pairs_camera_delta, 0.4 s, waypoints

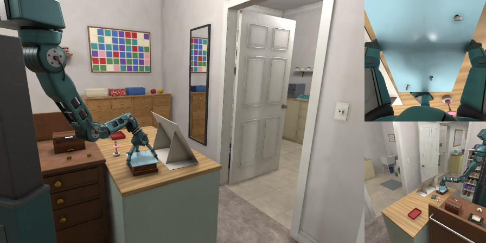R -242 216 1239, -1 98 22, -100 -3 9, 148, tips 0 -92 147, 78 45 149, -76 44 149. Base. Camera 545, 1 -97 -23

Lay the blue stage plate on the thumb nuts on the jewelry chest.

position x=+1 y=-14 z=-4 thumb thumb_x=+0 thumb_y=+8 thumb_z=+3 index index_x=-10 index_y=-6 index_z=+4 middle middle_x=+10 middle_y=-6 middle_z=+4 | base forward=+0 left=+0 turn_left=+0.0
